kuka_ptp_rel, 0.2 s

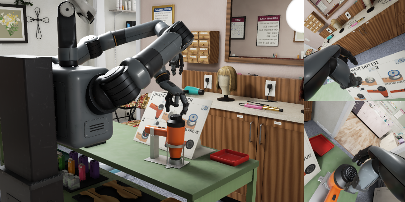R joints 119 35 -108 97 110 -98 159, 541 -67 1069, 0 1 -100, 5 -100 -1, 67, tips 17 5 124, 27 88 125, 6 88 125, -13 41 67. L joints 107 39 -79 49 -100 79 -134, 711 63 1219, 0 0 -100, -98 -21 0, 21, tips 17 -20 124, 26 -72 125, 6 -44 75, -13 -40 67. Torso joints 660. Base. Camera -611 -954 1373, 73 66 -18, 67 -75 0

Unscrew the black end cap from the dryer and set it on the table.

R: PTP_REL {A1 0.16, A2 -0.55, A3 -1.72, A4 0.43, A5 0.16, A6 1.90, A7 0.26}
R: GRIP(60.4)
R: SET_index({index_x -0.2, index_y -1.8, index_z 0.0})
R: SET_middle({middle_x 0.0, middle_y -2.1, middle_z 0.0})
L: PTP_REL {A1 0.01, A2 -0.01, A3 0.01, A4 -0.07, A5 0.02, A6 0.00, A7 -0.06}
L: GRIP(21.5)
